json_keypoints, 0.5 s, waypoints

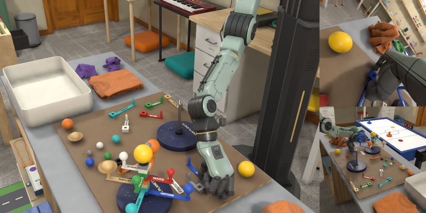R 420 569 774, 21 3 -98, -37 93 -5, 23, tips 22 27 128, 22 86 131, 8 52 90, -13 48 80. Base. Camera 691 1274 1543, -13 -84 -53, -99 16 0
{"arm": {"points": [394.4, 565.4, 890.9, 427.7, 549.0, 774.7, 411.9, 589.2, 772.6], "thumb": [21.7, 26.9, 128.2], "index": [22.4, 86.1, 130.6], "middle": [7.8, 52.5, 89.5], "ring": [-13.5, 48.2, 79.7]}, "base": [0.0, 0.0, 0.000]}

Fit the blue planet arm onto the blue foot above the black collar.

{"arm": {"points": [394.5, 564.6, 889.8, 424.4, 556.2, 773.2, 414.9, 580.4, 771.9], "thumb": [21.8, 39.3, 128.5], "index": [23.2, 75.0, 130.7], "middle": [7.9, 52.3, 89.0], "ring": [-13.5, 48.2, 79.6]}}
